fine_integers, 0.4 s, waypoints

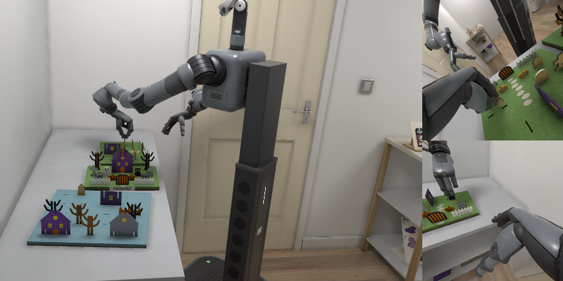R 431 -111 77, -10 52 -85, 99 2 -10, 96, tips 17 -13 122, 29 106 123, 6 107 125, -18 107 121. L 558 127 82, -4 -3 -100, 71 70 -5, 0, tips 16 -41 123, 24 -55 124, 6 -54 124, -14 -43 56. Base. Camera -811 1639 764, 47 -82 -32, -85 -52 9
43087,-11050,7708,-18781,-18626,-4231,9600,1685,-1272,12193,2906,10597,12349,560,10701,12461,-1797,10680,12108,55814,12729,8215,-11976,-28788,657,0,1637,-4107,12287,2418,-5470,12445,560,-5400,12416,-1354,-4260,5649,0,0,0

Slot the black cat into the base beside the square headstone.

43035,-10964,7747,-18803,-18636,-4229,9600,1682,-1267,12195,2905,10593,12351,560,10697,12462,-1797,10676,12109,55920,12621,7040,-12051,-28852,643,0,2054,-6815,10955,2320,-3990,11842,560,-4185,11742,-1338,-4223,5682,1,3,5
